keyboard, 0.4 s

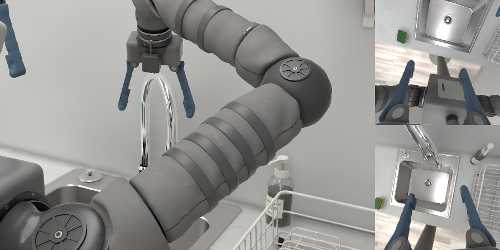R -56 335 1081, 0 92 38, 99 5 -14, 124. L -357 233 977, 0 100 0, 92 0 -38, 124. Camera 677, 1 33 94, 100 -2 0

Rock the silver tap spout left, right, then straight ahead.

R> d19 f28 w56 i7 q4 l2
